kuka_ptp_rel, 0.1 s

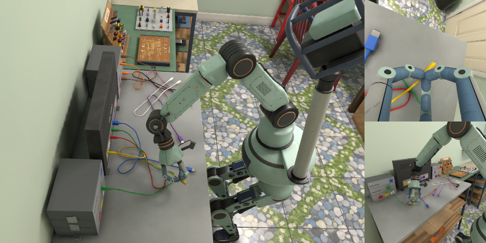R joints -17 26 100 -148 -64 104, 363 250 66, -39 42 -82, 34 89 30, 2, tips 0 -10 133, 7 3 130, -8 6 134. Torso joints 171. Base. Camera 481 931 1123, -9 -68 -73, -100 4 9

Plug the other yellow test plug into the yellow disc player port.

PTP_REL {A1 1.24, A2 -0.61, A3 1.69, A4 4.08, A5 0.66, A6 -1.84}
GRIP(0.0)
